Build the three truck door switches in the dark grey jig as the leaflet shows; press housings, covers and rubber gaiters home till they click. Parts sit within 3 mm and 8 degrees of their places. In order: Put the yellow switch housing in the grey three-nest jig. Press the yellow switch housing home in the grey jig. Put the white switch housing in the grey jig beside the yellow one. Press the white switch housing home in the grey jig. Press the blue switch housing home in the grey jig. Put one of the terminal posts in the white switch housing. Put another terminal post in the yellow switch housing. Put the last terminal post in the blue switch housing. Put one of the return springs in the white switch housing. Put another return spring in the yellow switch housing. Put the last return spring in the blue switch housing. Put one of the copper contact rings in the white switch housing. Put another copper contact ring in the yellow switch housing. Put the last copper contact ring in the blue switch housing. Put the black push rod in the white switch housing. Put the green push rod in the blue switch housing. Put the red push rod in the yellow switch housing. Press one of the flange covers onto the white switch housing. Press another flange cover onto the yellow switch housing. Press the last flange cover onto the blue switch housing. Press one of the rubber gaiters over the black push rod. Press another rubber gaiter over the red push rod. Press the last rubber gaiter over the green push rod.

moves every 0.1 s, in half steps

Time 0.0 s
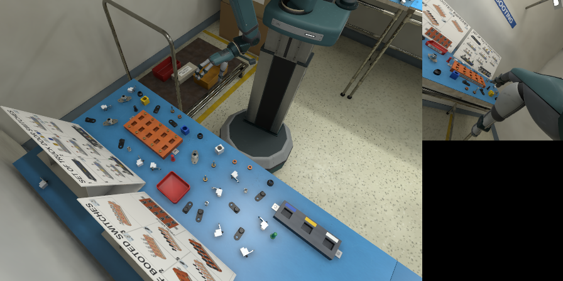C558 R502688447459588476420452463096t515488623i523605624m506606625e520572460

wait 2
Ri501500500
Ri502500500m501500500
Rm502500500
Rm502500500
hold
Ri501500500
hold
Rt500501500i500499500m500499500
R488500501500504493500t500511501i500485501m500488500
R472498503500510483500t500513501
R446496504498518467500t500507501i500494500m500488500
R420494509497526452500t500506500i500498500m500495500
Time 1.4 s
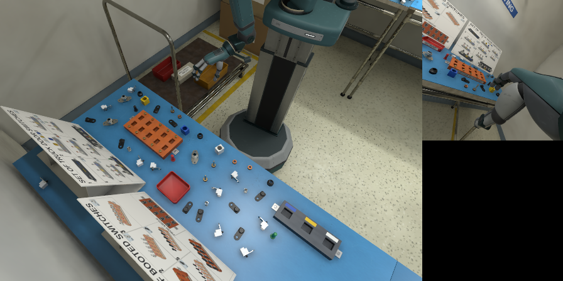C558 R497688447469592478412463469079t515499624i524592625m506594625e523564465

R402492512498534442500t500505500i500498500m500499500
R396492514497538438500t500515501i500491501m500496500
R395494515498540437500t500506500i500497500
R393494516500542436500t500497500i500502500m500499500
R394496518501544437500t500493499
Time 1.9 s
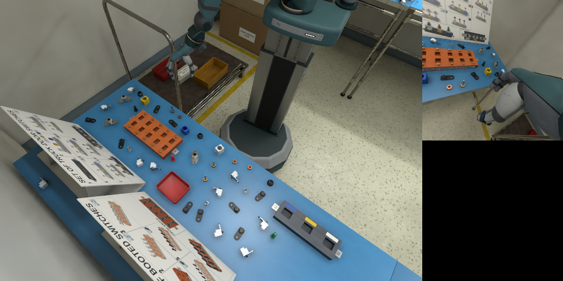C558 R471687449515596478401516504066t515508625i524588626m506589625e527553475

R394498518504544440500
R399498517506542444500
R403498516508540447500
R419498514509534454500
R440498509508526467500
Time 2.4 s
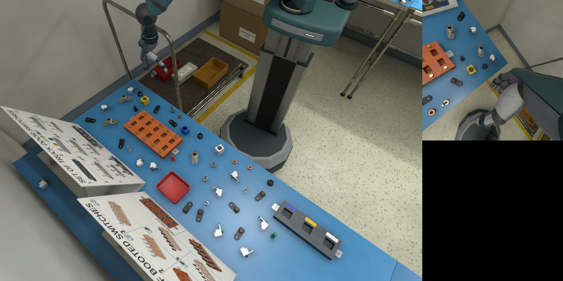C558 R447686453551580470430559539073t515503624i524591626m506591625e512575477

R462496505505516479500
R484496502
hold
hold
hold
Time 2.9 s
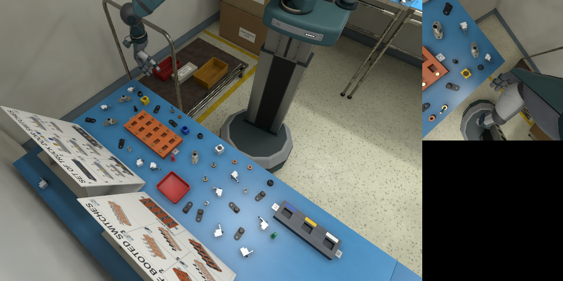C558 R442685454556576468439564546073t515503624i524591626m506591625e508584477

R509498481t500512500i500491500m500489500
R522494462500498500500t500514500i500489500m500488500
R539490435500494500500t500513500i500490500m500488500
R552490412501490502500t500504500i500496500m500495500
R557488399501490502500t500502500i500495500m500496500
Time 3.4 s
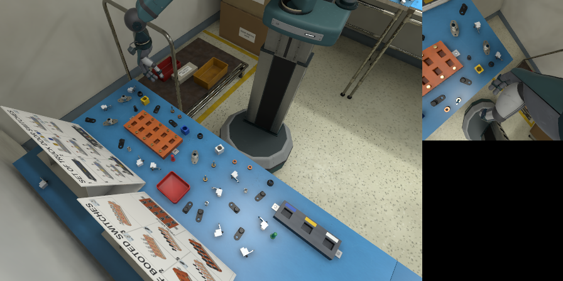C558 R449684441557577470436564543047t515516624i524580626m506577625e512579470

R561486396500490500500t500502500i500497500
R562486395500488500500t501515498i499491499m500492498
R562486395500488500500t500505499i500496499m500497499
R562486395501490502500t500498500i501500500m500502500
R562486395501490502500i501503500
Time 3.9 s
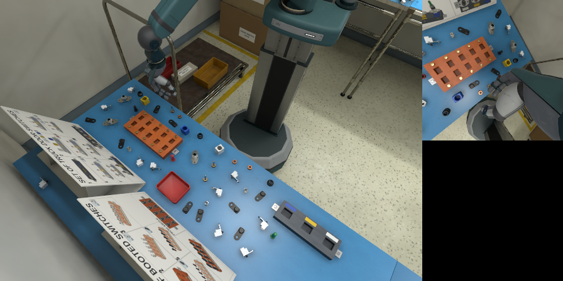C558 R466680412559577477432563537035t516523623i524573625m506573624e521574456

R561486396500488500500
R561486396500488500500
R560486399500490500500
R556486407500490500500
R543490429498492501500
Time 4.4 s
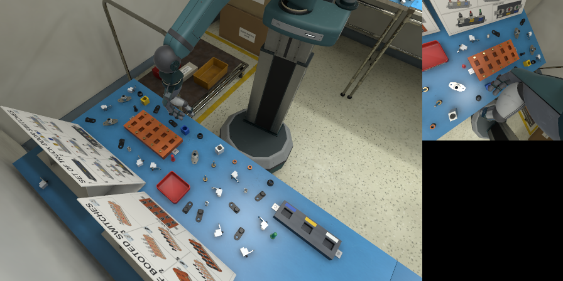C558 R483676385561578483428563530042t515519624i524575625m506576625e531575442

R527494453498496501500
R512496476500498500500
hold
hold
hold
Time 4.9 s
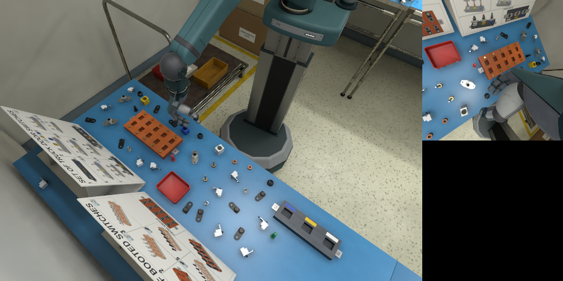C558 R487676379561578485427562528042t515519624i524575625m506576625e533577439

hold
R517498485497496502500t500506500i500495500m500495500
R539496465494490505500t500512500i500489500m500489500
R564490438491484509500i500489500m500489500
R584488419490478510500t500510500i500490500m500489500
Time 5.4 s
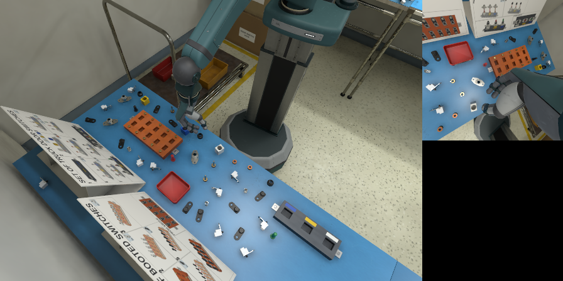C558 R497674369559580486422560518021t515529624i524565625m506565625e537574436

R596486411487476509500t501508498i499496499m500496499
R599488408485474511500t500501500i500496500m500496500
R598486407485474511500t500501500i499498500m500498500
R598486407484476509500t501516494i498491497m500491496
R596486408484478509500t499501501i500499500m500499500
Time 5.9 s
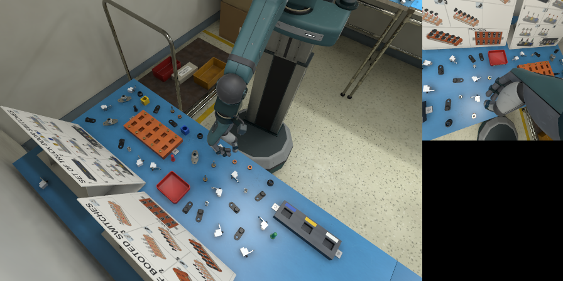C558 R523671345554583489416554492000t516541621i523556623m506556623e552571428

R592488413483478507500t500507498i500496499m500496499
R573490434488484507500t499491503i501505502m500504502
R550492453492490503500t500494502i501503501
R525496477496496501500
hold
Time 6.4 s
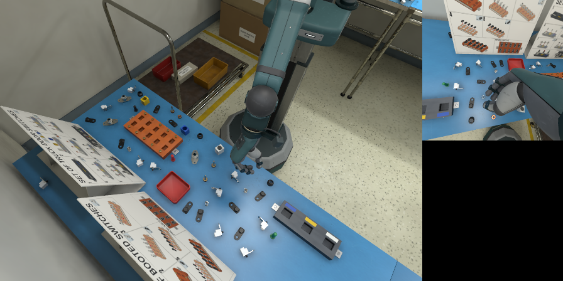C558 R537669332553584488416549478011t515534624i524560625m506560625e561573423

hold
hold
R505500516
R513500538
R521500566
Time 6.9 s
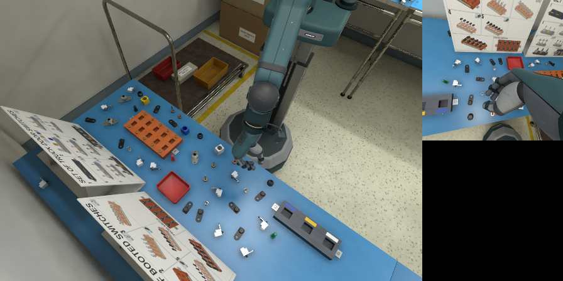C558 R539669337553584487416549478012t515533625i524560625m506560625e562569425

R526498587
R529498598500500500500
R528500593
R524500574
R517500550
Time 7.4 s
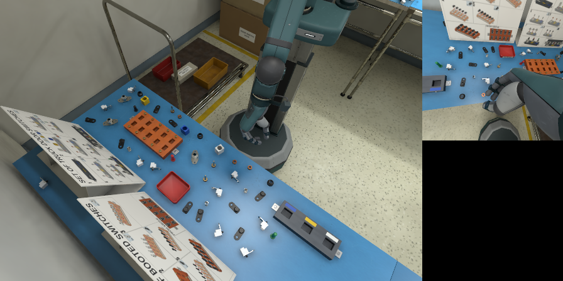C558 R546669359552584487416549478012t515533625i524560625m506560625e565552436

R508502524502500499500
R502500506
R500500500
hold
B500500499
B500500492
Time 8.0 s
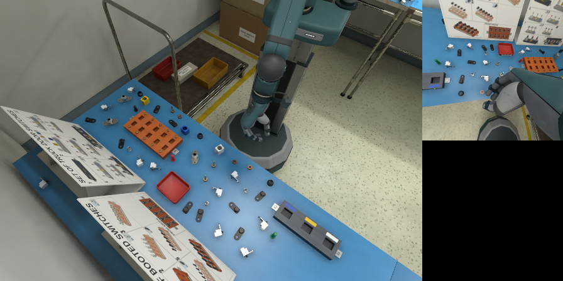C558 R546669361552584487416549479012t515533625i524560625m506560625e566550437

B500500479
R498500501 B500500464
R496500501500502500500 B500500450
B500500439
R498500501 B500500432
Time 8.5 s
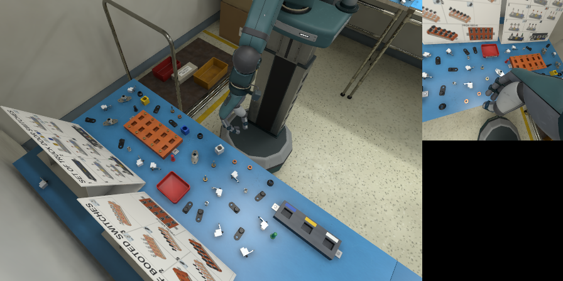C558 R525669370550584479413549492012t515533625i524560625m506560625e556550443

B500500428
B500500427
B500500429
B500500436
B500500445
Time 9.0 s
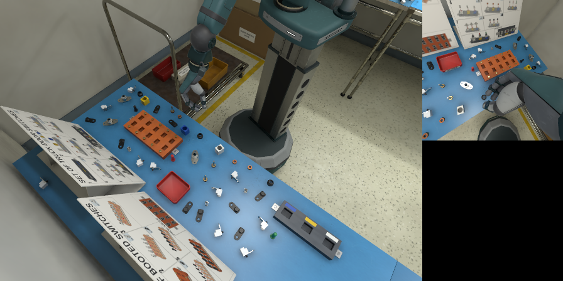C558 R491669393543584467414549514012t515533625i524560625m506560625e540550455

B500500456
B500500469
R502500499 B500500484
R503500498 B503500496
B512500501
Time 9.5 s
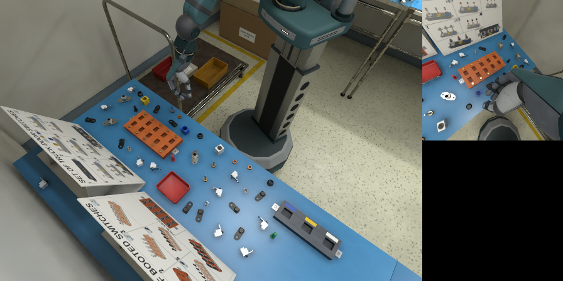C558 R481669404539584463416549523012t515533625i524560625m506560625e535550461

B524500501
B536500500
B547500500
B555500500
B560500500
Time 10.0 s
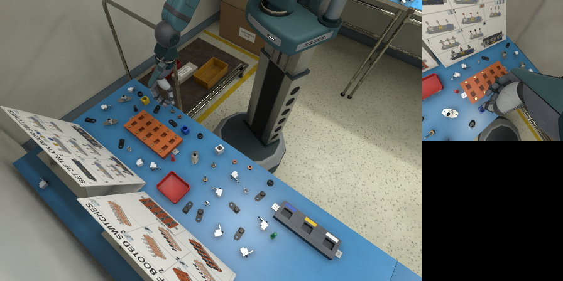C558 R463669393539584463416549523012t515533625i524560625m506560625e517550450

B564500500
B565500501
B565500501
B561500500
B555500500
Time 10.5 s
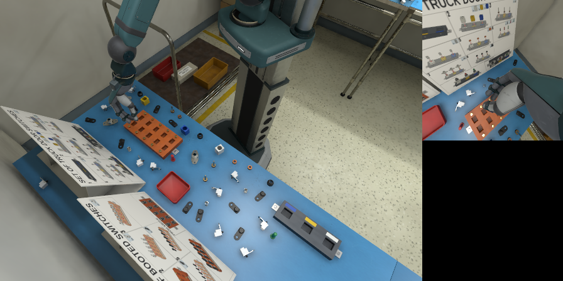C558 R434669376539584463416549523012t515533625i524560625m506560625e488550433

B547500500
B537500500
B526500500
B514500500
B505500505
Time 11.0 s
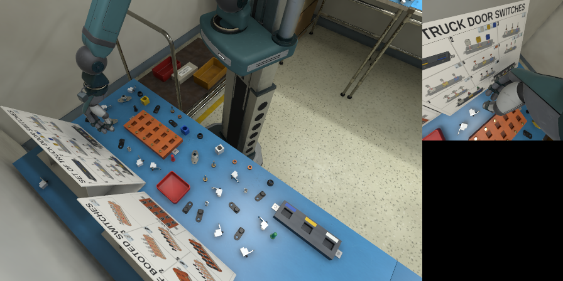C558 R418669366540584463416550523012t515533625i524560625m506560625e473550424

B500500519
R503498500 B499500537
R502500496500498500500 B499500551
B500500554
B500500548
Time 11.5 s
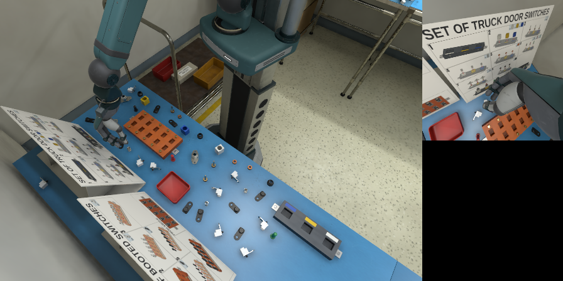C558 R434669352544584469414549510012t515533625i524560625m506560625e480551416

B500500533
hold
R497500502
hold
hold
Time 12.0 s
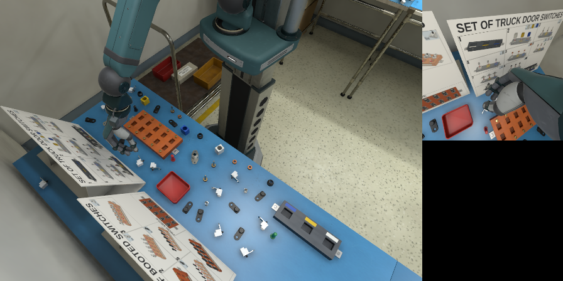C558 R441669346546584472413549505012t515533625i524560625m506560625e483551413

hold
R504500502500502500500t500501500
R520508510500508497500
R544516520500518493500
R576528533501530487500
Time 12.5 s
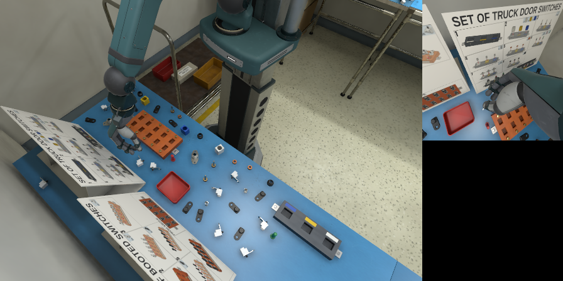C558 R445671349546583469415552511011t515534625i524560625m506560625e484549413

R601538543502538486500
R615542550503542483500
R619542552504542485500
R621544550507540485500
R623544549508538487500
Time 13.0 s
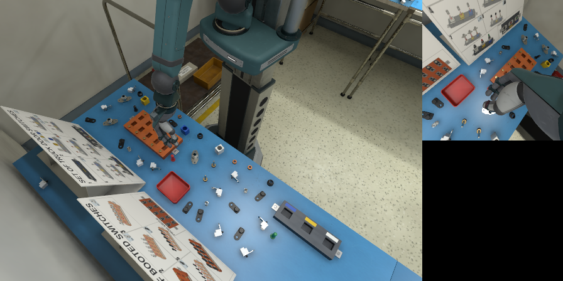C558 R475682361542578454433561542011t515534625i524560625m506560625e494545412

R623544549509536489500
R621544550510532490500
R616546547511528492500
R608548543511522495500
R576548529508514497500
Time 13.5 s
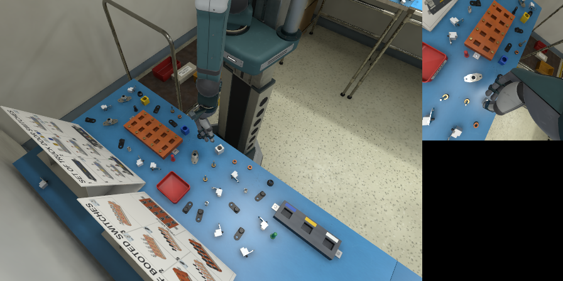C558 R506694374535579450453561563011t515534625i524560625m506560625e508549402

R542546517504508499500
R515528507
R501510502
hold
hold
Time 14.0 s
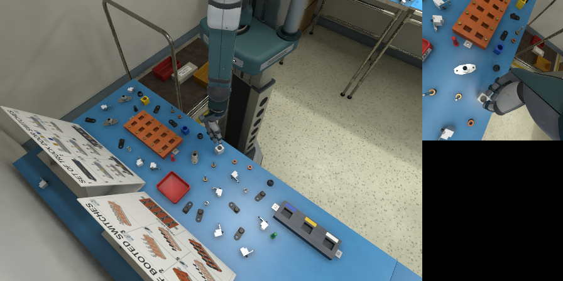C558 R511700376534580450455560566011t515534625i524560625m506560625e511554397

R500514500
R498532501
R498544501
R498546501
R500538500
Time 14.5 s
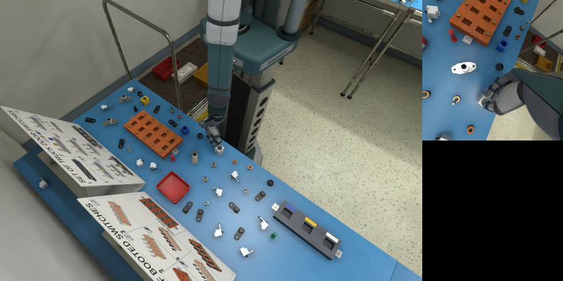C558 R511709376534580450455560566011t515534625i524560625m506560625e510561391

R499526498500496500500
R498512497500482500500
R495502496500468500500
R494500495500454500500
R492500493500448500500
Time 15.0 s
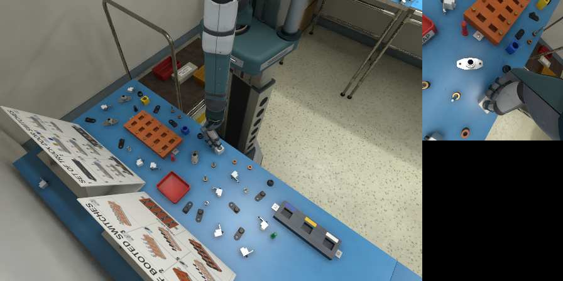C558 R511712375544580459442560555011t515534625i524560625m506560625e508565389

R493500490500442500500
R495500489500438500500
R495500486500432500500
R496500488500430500500
R498498487500430500500
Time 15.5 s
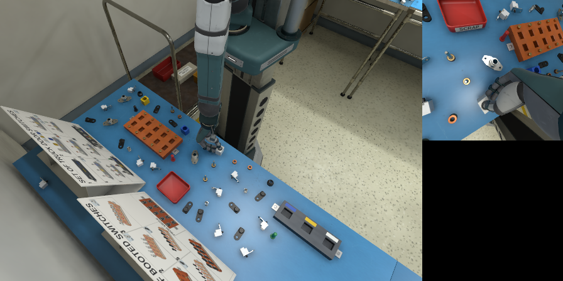C558 R510712374559580490421560513011t515534625i524560625m506560625e505566390

R499500488500432500500
R501500487500434500500
R503500488500436500500
R505500489500442500500
R504498492500452500500
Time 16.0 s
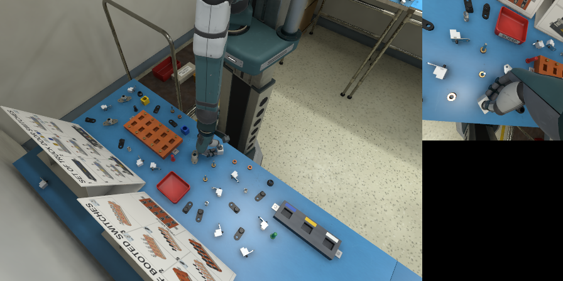C558 R510712372555580526428560466011t515534625i524560625m506560625e505567389

R502496496500472500500
R500490497
R500476500
R500466503
R500476503
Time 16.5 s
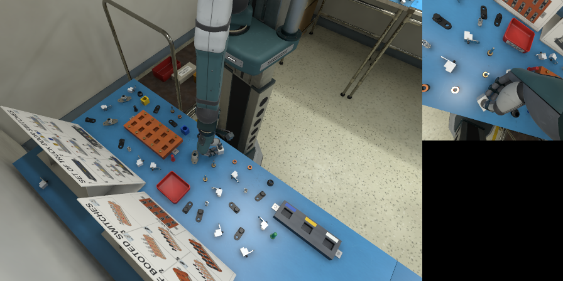C558 R510708371551580532432560458011t515534625i524560625m506560625e506563391

R500492500500500500500
hold
hold
R500480500t500494500i500506501m500506501
R497462502t500483500i500517501m500517501
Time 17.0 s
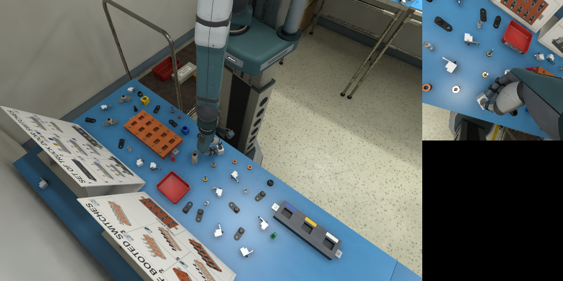C558 R510705371551580532432560458013t515533625i524561625m506561625e506561393

R488454511496498501500i500515500
R474456522494496502500
R442468542488494504500
R413484561483494507500
R398496574481492514500
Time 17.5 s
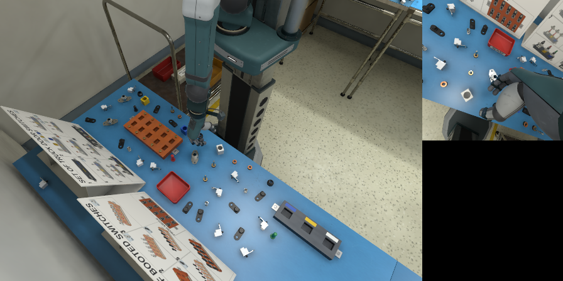C558 R498696379547584527432554450044t515517625i524576625m506577626e499551403

R395502577481492519500
R394504579484494522500
R393504581488494524500
R390504583490494527500
R391504584494494529500
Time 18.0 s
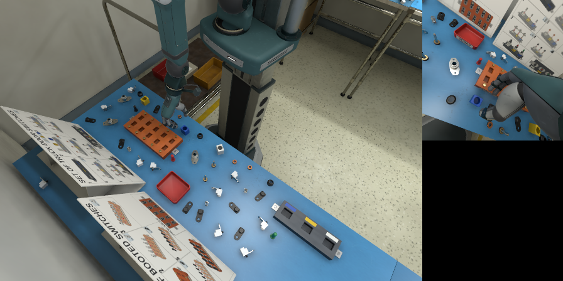C558 R470697399528595516427532440044t515517625i524576625m506577626e479550416

R395502587499492533500
R397502590501492536500
R401500595505492538500
R406500595509492540500
R413504595514492539500
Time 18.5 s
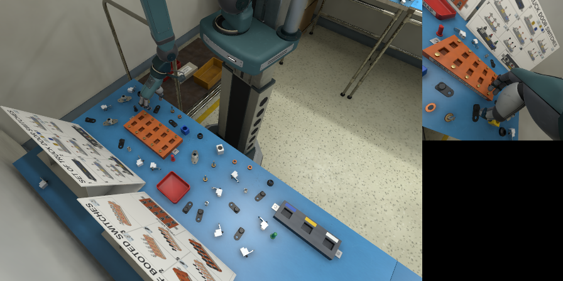C558 R443697422495598519425509435044t515517625i524576625m506577626e463554432

R423510588517492537500
R445520564514494527500
R469528540509498516500
R489522518
R498510507502500503500
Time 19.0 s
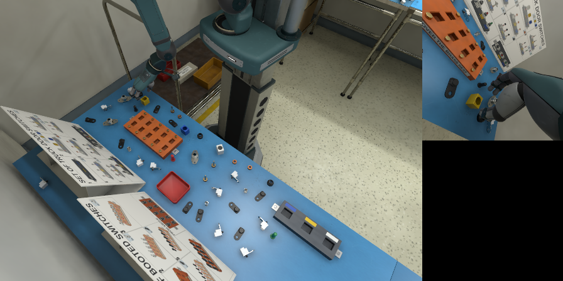C558 R430702436475593527426500432044t515517625i524576625m506577626e453564441

R500502503
hold
R500500500500500500500
hold
R500510500
R500528500
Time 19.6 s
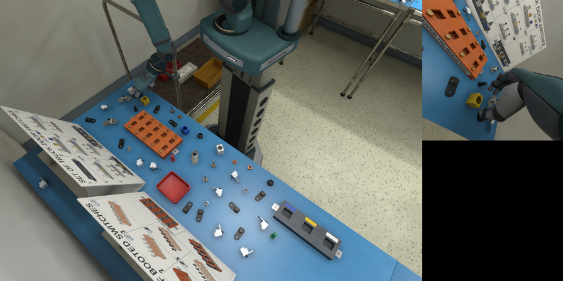C558 R430703436474593528427500432044t515517625i524576625m506577626e452565441

R499540498
R499542498
R500532500
R500516500
hold
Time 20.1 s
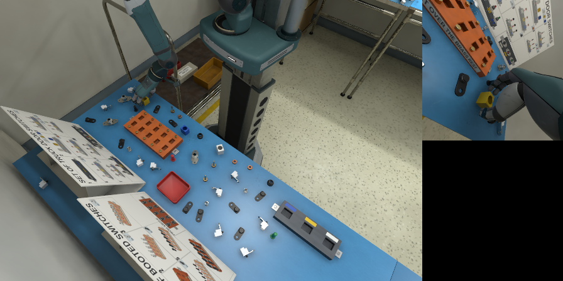C558 R430711436474593528427500432044t515517625i524576625m506577626e447574439

hold
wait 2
Rt500507500i500495500m500494500
hold
Rt500506500i500495500m500494500
Rt500505500i500495500m500494500
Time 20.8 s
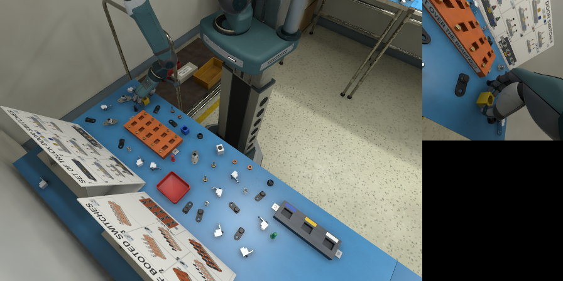C558 R430711436474593528427500432032t515524625i524571625m506570626e447574439

Rt500505500i500495500m500494500
Rt500505500i500495500m500494500
Rt499500500i500495500m500499499
Rt500507498i499497499m500495498
Rt501521494i498492498m500489496
